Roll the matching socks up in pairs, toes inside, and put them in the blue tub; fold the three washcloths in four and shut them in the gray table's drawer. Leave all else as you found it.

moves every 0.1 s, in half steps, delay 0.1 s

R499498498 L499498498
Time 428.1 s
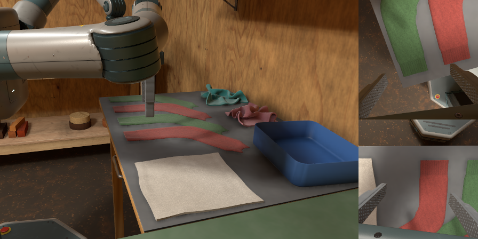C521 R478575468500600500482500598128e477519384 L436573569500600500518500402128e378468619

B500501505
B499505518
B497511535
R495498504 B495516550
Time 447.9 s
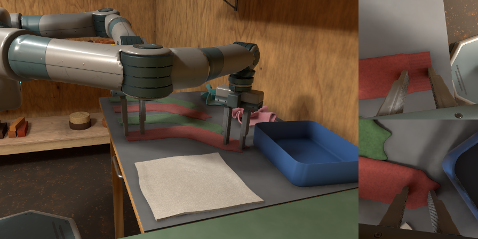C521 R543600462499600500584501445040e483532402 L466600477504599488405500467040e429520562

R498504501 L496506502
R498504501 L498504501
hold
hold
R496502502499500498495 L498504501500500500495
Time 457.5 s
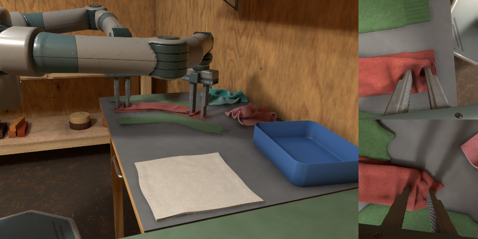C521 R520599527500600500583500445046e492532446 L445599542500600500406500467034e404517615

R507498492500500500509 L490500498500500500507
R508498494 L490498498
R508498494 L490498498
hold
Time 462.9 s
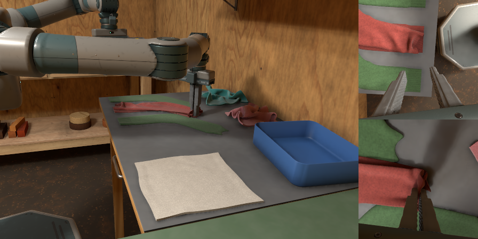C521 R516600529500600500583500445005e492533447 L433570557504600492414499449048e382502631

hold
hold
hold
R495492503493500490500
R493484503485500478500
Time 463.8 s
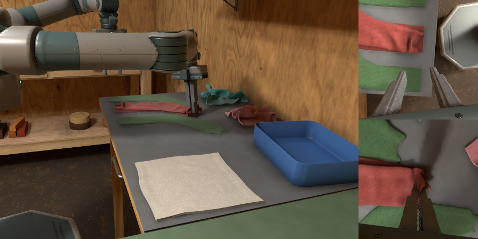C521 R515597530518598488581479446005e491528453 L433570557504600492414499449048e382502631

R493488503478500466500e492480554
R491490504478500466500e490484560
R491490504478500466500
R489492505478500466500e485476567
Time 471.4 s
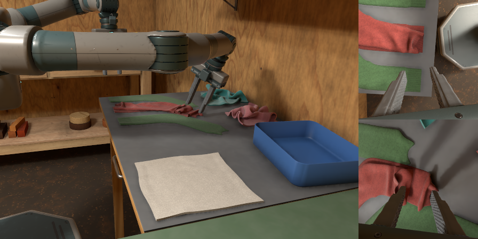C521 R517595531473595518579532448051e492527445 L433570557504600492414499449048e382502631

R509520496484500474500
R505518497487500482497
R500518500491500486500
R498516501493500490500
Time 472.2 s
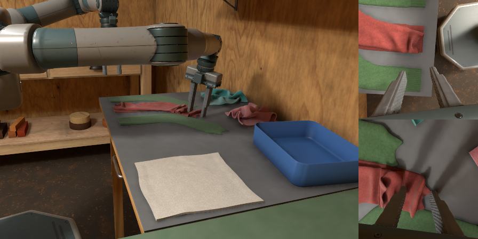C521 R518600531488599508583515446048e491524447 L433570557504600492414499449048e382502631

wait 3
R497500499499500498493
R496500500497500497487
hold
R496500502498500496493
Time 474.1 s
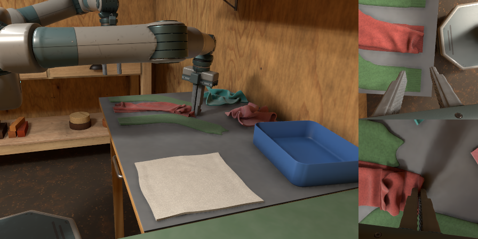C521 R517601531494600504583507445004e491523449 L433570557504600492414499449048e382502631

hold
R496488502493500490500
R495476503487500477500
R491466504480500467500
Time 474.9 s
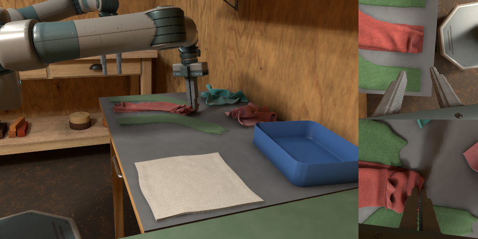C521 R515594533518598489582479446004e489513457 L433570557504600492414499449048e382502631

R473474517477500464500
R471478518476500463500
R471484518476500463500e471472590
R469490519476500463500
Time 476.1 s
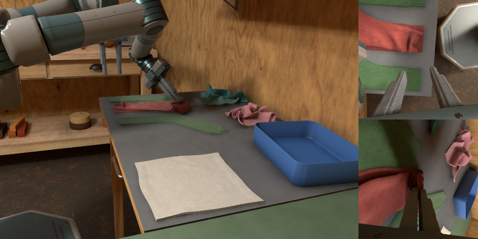C521 R501594542567559456550420468004e473511500 L433570557504600492414499449048e382502631

R489508505
hold
hold
hold
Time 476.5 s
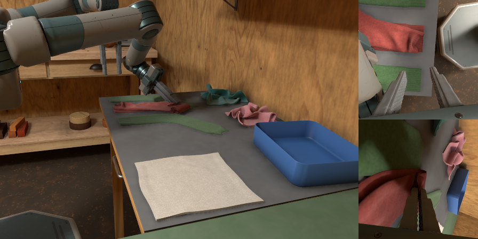C521 R500595543571553453545415471004e470513504 L433570557504600492414499449048e382502631

hold
hold
hold
R500498496
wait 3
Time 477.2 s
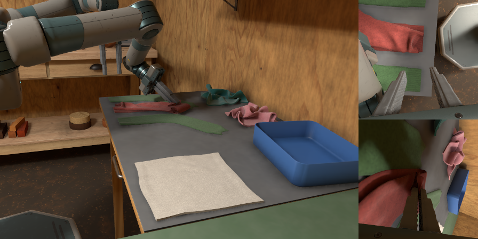C521 R500595543571553453545415471004e471513504 L433570557504600492414499449048e382502631

R499496498500500500510 L494496505
R499492498500500500516 L488496512
R497490499 L480492523e471496518
R496486500502500499508 L471492529
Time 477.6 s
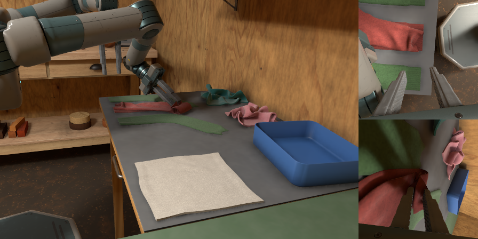C521 R500594543570553453545415471020e471513504 L432569559504600492414499449048e380502633

R490486502503500501500 L461488536
R484482508503500503508 L453488542
R477482513503500505500e487478510 L441484549
R472480515506500508504e482464513 L433484555500498500500
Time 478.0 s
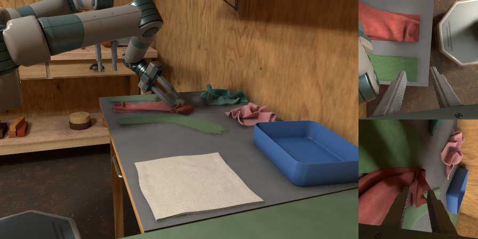C521 R498592544570555454546416470036e470511504 L425568566504600492414500449048e370502638

R477480513509500515500e492460497 L432482558498492496500
R485482507515500524500e511464471 L435484559496484495500
R496484500521500530500 L442484560495476494500
R502486495523500536505 L445486561492472493500
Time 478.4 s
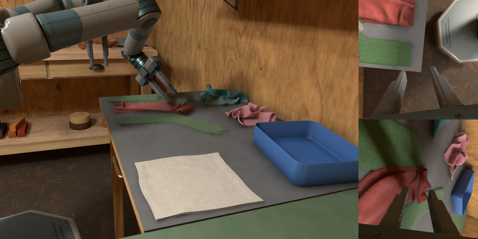C521 R495589546563565458555424464040e470504501 L414565576508599490418501443048e353503645

R506486493524500537500 L448486564492468493500
R507486492525500539500 L446486565490468493500
R507486492526500537500 L450486563490468493500
R509488491526500537505 L453488559492468493500
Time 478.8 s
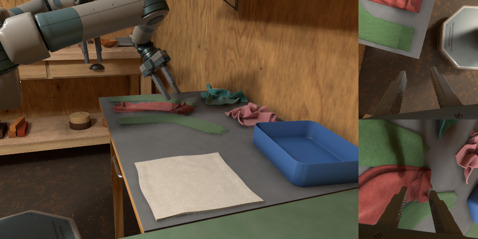C521 R496587545548582469569443455045e477501488 L406563587514598487429501429048e333508650

R511490490526500537500 L458490552492468493500
R511494490527500538500 L463492548492470493500
R511498490527500538500 L465496543492476493500e415522498
R511502490525500539500 L468496539496484495500
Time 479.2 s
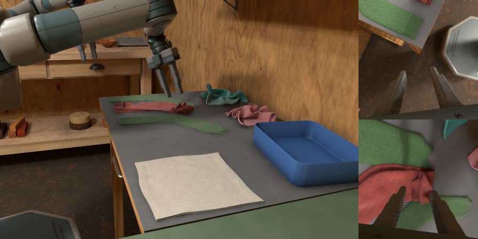C521 R498586544529594481579466449050e483503473 L400562596521597485442500418048e316512651

R511502490525500539500 L468498537498488496500
R511504490525500539500 L469498534498490496500
R511504490526500537500 L471498533498490496500
R512504488526500537500 L472498531498492496500
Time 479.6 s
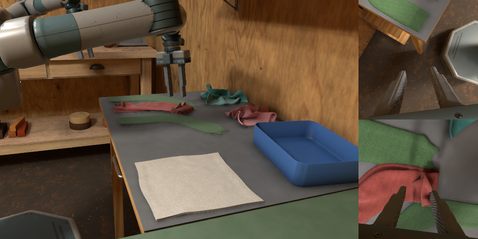C521 R500587543507600495583491446050e488509462 L395562602524596485448500415048e305515651

R512504488526502537500 L474498530498492496500
R514506487527500538504 L475498527498492496500
R516508488527500538500 L479498525498492496500
R516510488527500538500 L480496523498492496500
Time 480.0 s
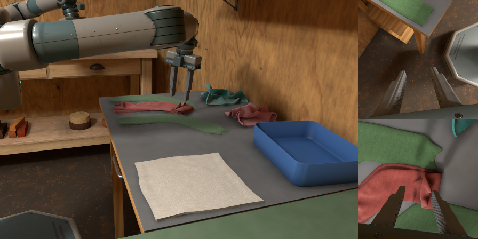C521 R502588541486599509582517446054e490517452 L391562607527595485452500412048e297519649

R517510485524500537500 L481496520498490496500
R517512485524500537500 L483496517498490496500
R519514484524500537500 L486498513498490496500
R519514484525500535500 L489498510498492496500
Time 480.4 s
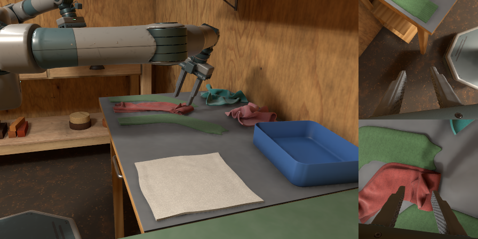C521 R505590539465591522576541450054e491526447 L388562610530594485456500410048e291521648

R515510489518500525500
L496498502
R500500496
hold
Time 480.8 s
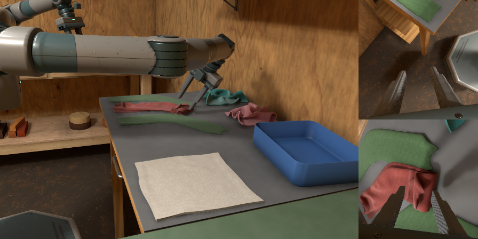C521 R507592538456585529571553454054e492532446 L387562611531594485458500409048e289522647

hold
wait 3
L500498496
hold
L502496495
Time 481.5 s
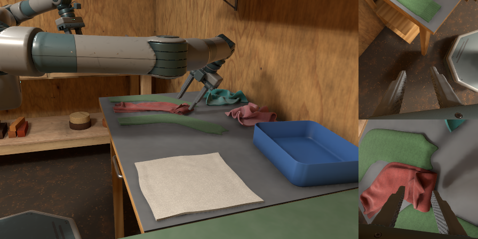C521 R507592538456585529571553454054e492532446 L387562611531594485458500409048e289522647

hold
hold
hold
R506504493503500505500
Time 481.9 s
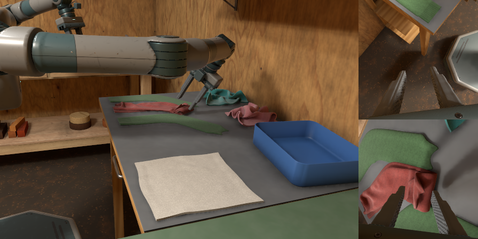C521 R507592538456585529571553454054e492532446 L388561611531594485458500409048e289521647

R513510490506500508500
R513516490
R506518493505500506500
R497518499
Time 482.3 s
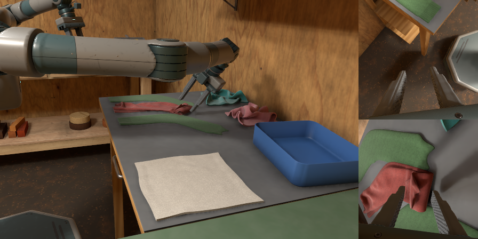C521 R509594537453582531569557455054e492534446 L388561611531594485458500409048e289521647

R494516501501500502491
R493512503499500498500
R494510501498500496488
R496508500497500495500
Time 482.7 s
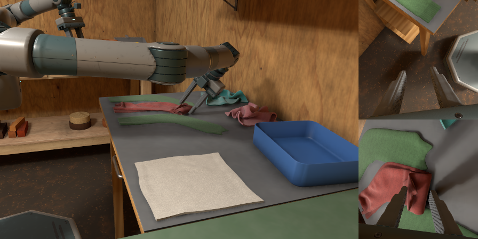C521 R508596538452582531569557455038e491536446 L388561611531594485458500409048e289521647

R497506499497500495492
R497504499
R497504499497500497493
R497504499497500497500
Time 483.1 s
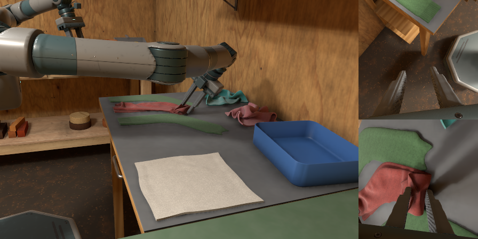C521 R508598538454584530570555454023e492536446 L388561611531594485458500409048e289521647

R497504499497500495492
R497504499497500495500
R497504499497500493494
R497504499
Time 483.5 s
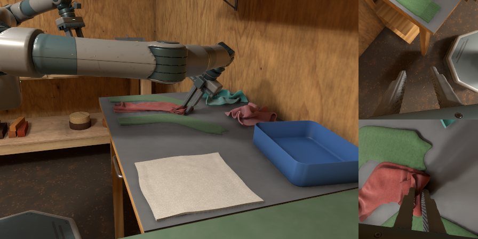C521 R507599538457586528572552453010e492535446 L388561611531594485458500409048e289521647

R497506499497500493495
R499506498497502493495
R499506498
R499506498497500497500
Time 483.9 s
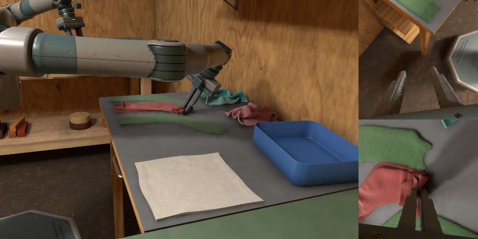C521 R507599538460588527573548452008e492534446 L388561611531594485458500409048e290521647

hold
hold
R498504496499500498500
hold
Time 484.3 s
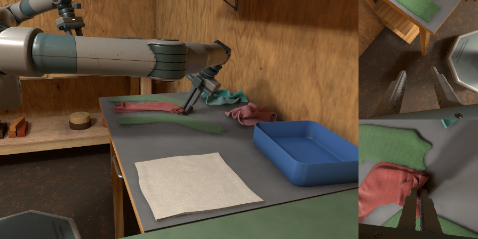C521 R507599538460588526574548452008e492534447 L388561611531594485458500409048e290521647

hold
hold
R499494498492500488500
R497484499485500476500e500456513
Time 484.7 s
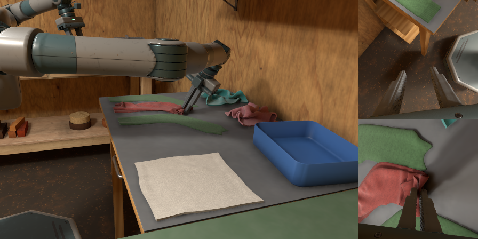C521 R507599538461589526574546452008e492533446 L388561611531594485458500409048e290521647

R496476500478500466500e499436521
R494472501476500463500
R494476501476500463500
R493478503476500463500
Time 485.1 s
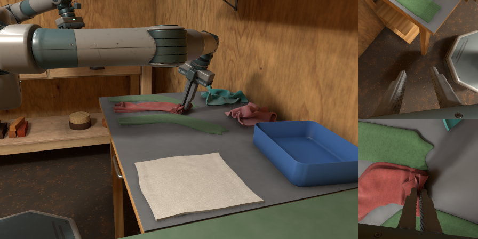C521 R506595538479597514581525447007e491523449 L388561611531594485458500409048e289521647

R493482503476500463500
R491482504476500463500
R488484503476500463500
R487486506476500463500
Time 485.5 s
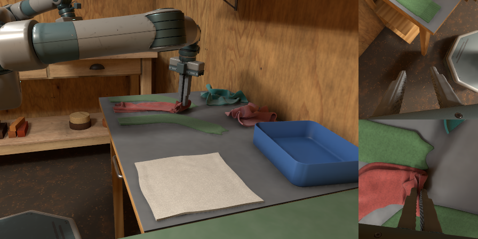C521 R505593539500600500584500445007e490515456 L388561611531594485458500409048e290521647

R487488506476500463500
R487492506476500463500
R487494506476500463500
R487496506475498461500 L498498496
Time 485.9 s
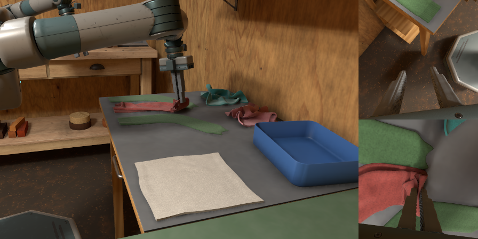C521 R503592541521597487581476447007e487508466 L388561611531594485458500409048e290521647

R485498507475498461500
R485498507476496463500
R484498508476496463500
R485498507476496463500
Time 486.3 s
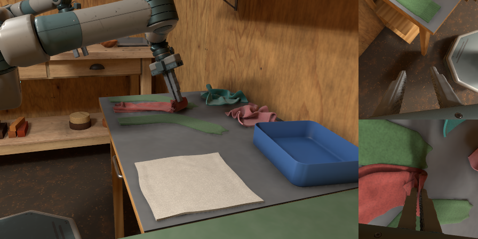C521 R501592542541588475574452453007e482505479 L387561611531594485458500409048e290521647

R485502507476496463500
R487504506478496462500
R487508506478496462500e455508589
R488510503478496462500
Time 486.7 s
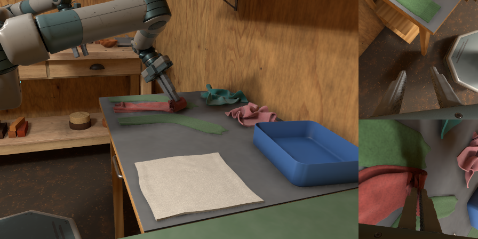C521 R498593544559573465563432463007e476505492 L387561611531594485458500409048e290521647

R488512503478496462500
R488514503479496464500
R493510503485498472500
hold
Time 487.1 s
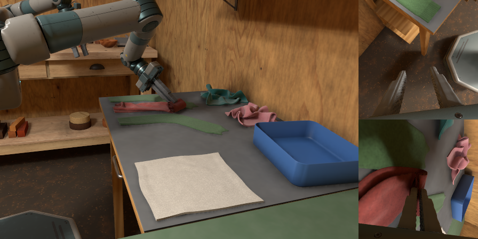C521 R497595545572556459548417473007e469509505 L387561611531594485458500409048e290521647

R497500499
hold
hold
hold
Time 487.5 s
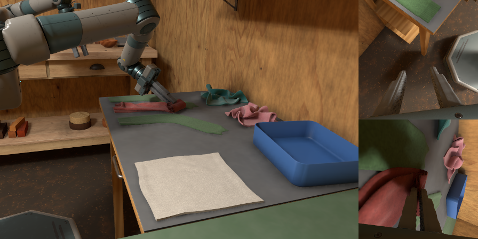C521 R497595545574553458546415474007e468510507 L387561611531594485458500409048e290521647

R499498498
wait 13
R494502501
R487504506500500500505
R487502506
R489496505500498500510
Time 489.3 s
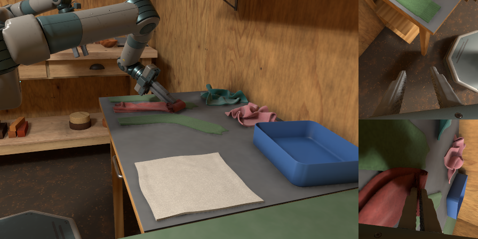C521 R496596545574553458546415474012e467510508 L387561611531594485458500409048e290521647

R495490503
R493488503501500502510
R485482507502500504500
R475480514503500507507
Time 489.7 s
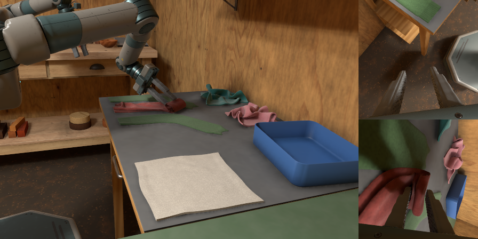C521 R494594546574553458546415474032e467509508 L387561611531594485458500409048e290521647

R472476515508500512500 L499498498
R475476514509500515500
R485478507514500525500
R494482501517500532505
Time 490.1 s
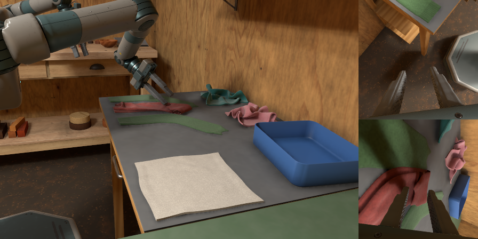C521 R490591549570559461552419471038e468506506 L387561611531594485458500409048e290521647

R500484496521500536500
R504484494522498538500
R507484492522498538500
R509484491523498540505
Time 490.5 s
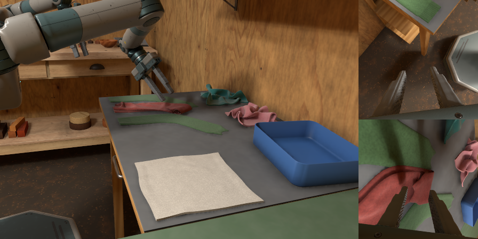C521 R490588549557576468567435463043e475502493 L388561611531594485458500409048e290521647

R509486491523498540500
R511490490523500540500
R509494491522500538500
R508498490522500538500
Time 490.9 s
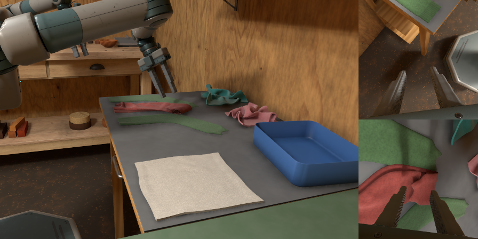C521 R492587548538590479579457457048e481503479 L387561611531594485458500409048e289521647

R508502490520498539500
R508502490521498541500
R511502490521498541500
R510502489523500540504
